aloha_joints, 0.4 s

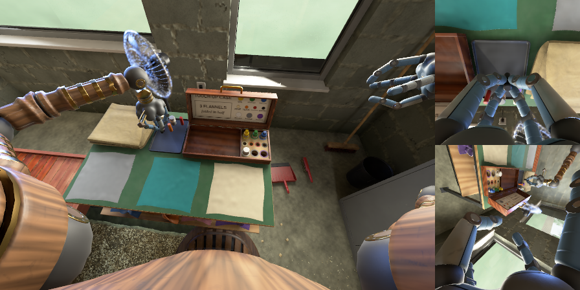R joints 69 57 -37 87 106 -115 -22, 608 -503 1243, 17 81 -56, 67 33 67, 40, tips 0 -30 179, 146 0 157, 0 30 179, -146 0 157. L joints 64 80 -100 110 77 -84 2, 621 336 957, 0 0 -100, -69 72 -1, 13, tips 0 16 179, 16 0 179, 0 -17 179, -17 0 179. Torso joints 400. Camera 104 2 1631, 53 4 -85, 7 -100 0
[1.109, 1.397, -1.749, 1.918, 1.345, -1.458, 0.028, 0.07, 0.000, 0.016, 0.179, 0.016, 0.000, 0.179, 0.000, -0.017, 0.179, -0.017, 0.000, 0.179, 1.205, 1.000, -0.643, 1.511, 1.857, -2.010, -0.386, 0.21, 0.000, -0.030, 0.179, 0.146, 0.000, 0.157, 0.000, 0.030, 0.179, -0.146, 0.000, 0.157, 0.400]

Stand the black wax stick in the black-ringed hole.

[1.012, 1.376, -1.740, 1.968, 1.325, -1.485, 0.173, 0.00, 0.000, 0.010, 0.176, 0.005, 0.000, 0.174, 0.000, -0.008, 0.174, -0.006, 0.000, 0.174, 1.205, 1.001, -0.643, 1.512, 1.858, -2.010, -0.384, 0.21, 0.000, -0.030, 0.179, 0.146, 0.000, 0.158, 0.000, 0.030, 0.179, -0.146, 0.000, 0.158, 0.400]
